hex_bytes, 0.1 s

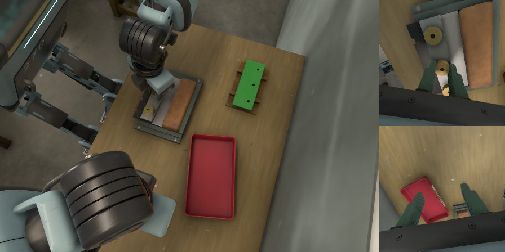R -78 463 19, 0 100 0, -94 0 34, 66. L -90 610 321, -1 100 0, 68 1 -73, 22. Base. Camera 663, 0 94 34, 100 0 0

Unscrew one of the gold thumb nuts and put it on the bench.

8008008008008008006598018007EC7FF7FB7ACFFA800800800
